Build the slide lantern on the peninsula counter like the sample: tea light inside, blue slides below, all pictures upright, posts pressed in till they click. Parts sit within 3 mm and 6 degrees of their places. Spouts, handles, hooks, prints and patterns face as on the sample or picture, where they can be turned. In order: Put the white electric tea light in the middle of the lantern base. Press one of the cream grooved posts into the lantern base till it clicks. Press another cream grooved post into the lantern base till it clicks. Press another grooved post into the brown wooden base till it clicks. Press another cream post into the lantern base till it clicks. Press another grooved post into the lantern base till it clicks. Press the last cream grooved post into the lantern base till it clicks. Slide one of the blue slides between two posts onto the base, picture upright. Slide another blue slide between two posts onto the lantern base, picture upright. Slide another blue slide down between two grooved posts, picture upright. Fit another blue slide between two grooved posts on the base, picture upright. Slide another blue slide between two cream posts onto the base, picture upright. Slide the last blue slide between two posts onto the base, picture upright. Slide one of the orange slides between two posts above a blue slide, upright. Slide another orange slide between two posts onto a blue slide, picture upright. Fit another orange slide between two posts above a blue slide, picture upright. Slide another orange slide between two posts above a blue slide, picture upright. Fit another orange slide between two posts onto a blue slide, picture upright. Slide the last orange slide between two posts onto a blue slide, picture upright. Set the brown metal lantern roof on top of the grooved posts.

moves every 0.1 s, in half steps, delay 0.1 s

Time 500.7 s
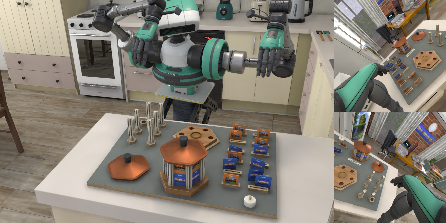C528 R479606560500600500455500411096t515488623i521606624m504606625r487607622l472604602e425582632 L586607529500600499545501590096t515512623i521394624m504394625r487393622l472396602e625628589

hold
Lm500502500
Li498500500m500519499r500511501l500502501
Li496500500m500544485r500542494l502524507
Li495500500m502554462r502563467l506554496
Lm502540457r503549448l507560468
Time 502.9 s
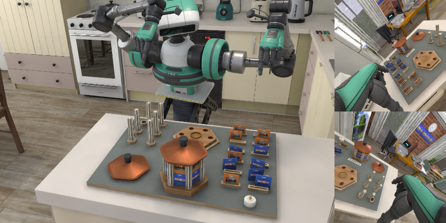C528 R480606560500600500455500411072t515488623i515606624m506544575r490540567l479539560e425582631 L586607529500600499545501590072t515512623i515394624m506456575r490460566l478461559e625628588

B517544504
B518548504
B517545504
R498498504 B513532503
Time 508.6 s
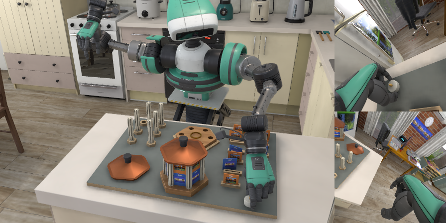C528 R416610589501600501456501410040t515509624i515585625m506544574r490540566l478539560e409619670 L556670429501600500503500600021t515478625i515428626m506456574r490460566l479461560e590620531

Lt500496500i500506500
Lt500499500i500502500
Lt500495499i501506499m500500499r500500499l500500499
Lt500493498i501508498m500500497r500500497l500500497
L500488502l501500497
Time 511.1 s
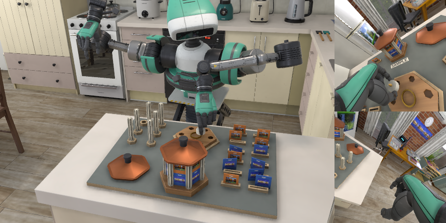C528 R416610589501600501456501410040t515509624i515585625m506544574r490540566l479539560e409618670 L526658509501600498502502600017t515476624i515432626m506455564r490459558l478459552e611602545

L489528529
L497520508
hold
L502502500
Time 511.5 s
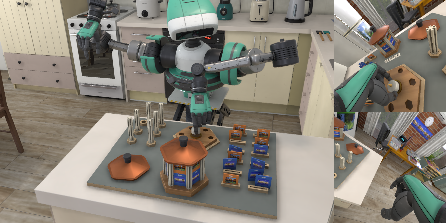C528 R416610589501600501456501410040t515509624i515585625m506544574r490540566l479539560e409618670 L523663517501600498502501600017t515476624i515432626m506455564r490459558l478459552e607601543

hold
hold
hold
L500502498
L500504496
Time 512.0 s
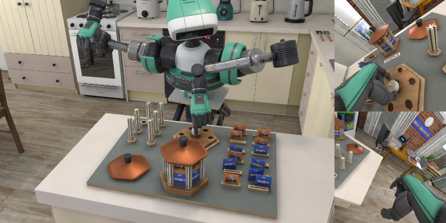C528 R416610589501600501456501410040t515509624i515585625m506544574r490540566l478539560e409618671 L523664517501600499503501600017t515476624i515432626m506455564r490459558l478459552e608601543

L500506496
L500508498
L500508500
L500508500
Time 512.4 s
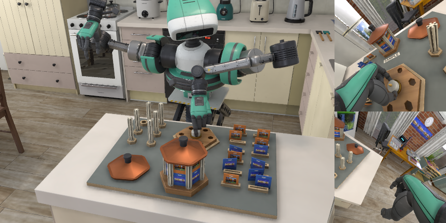C528 R416610589501600501456501410040t515509624i515585625m506544574r490540566l478539560e409618671 L523665516501600499503501600017t515476624i515432626m506455564r490459558l478459552e607601543

L500506500
hold
hold
R517498490t500504500i500497500 L500502500t501494499i500506499r500499499
R533500476500502500500t500510500i500491500 Lt500498500i500502500r500499500
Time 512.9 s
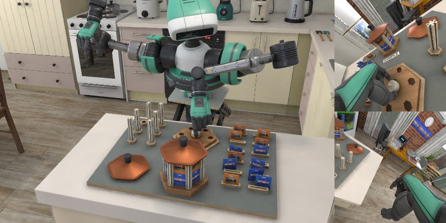C528 R416610589501600501456501410040t515509624i515585625m506544574r490540566l479539560e409618671 L523666516501600499503501600017t515476624i515432626m506455564r490459558l478459552e607602543

R558512459t500513500i500488500 Lt500501500i500499500r500501500
R572526447500504500500t500507500i500492500 L502500500t500501500r500501500
R584536442500506500500t501509498i501490498m500500499r500500499l500500499 Lt500502500i500498500
R586540442500506500500t500499500i500498500m500500501r499500500l501500500 L500498500t500502500i500498500
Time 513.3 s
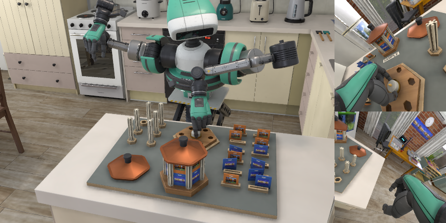C528 R426612582500600501455501411024t515521625i515574625m506544574r490540566l479539560e408615665 L523666516501600499503501600019t515477624i515431626m506455564r490459558l478459552e607602543

R586542442500506500500t501500500i500498500m500500501e504466443 L500480500t500506500i500493500m500500502r500500502l500501501
R584544442t501515497i502484497m500500499r500500498l500500499e507466439 L502456500t500506500i500493500m500501505r500502503l500501504
R584542442500504500500t500501500i500499500m501500500r501500500l500501500e510464432 L516430500500504500500t500504500m500501507r500501505
R584544444500506500500t500507499i500495499m500500499l500500499 L532416500500510498500m500500506r500500504l500500503e547500527
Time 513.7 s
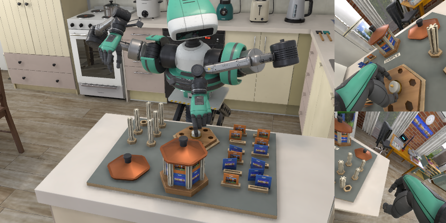C528 R443621570500600501451501413015t516526624i516566624m506544574r490540566l479539559e409608653 L523662516501600499503501600027t515482624i515424626m506456566r490460559l478460554e608601544

R586542444498506500500t499493502i498508502m500500501r500500501l500500501 L548410498500512500500m500500505r500500503e562510533
R586546444498506500500i499505501 L560414499500512500500r500500502l500500502e567520537
R582548442 L564414499500514500500r500500502e565524537
R578552445500504500500t500498500 L564416499500514500500
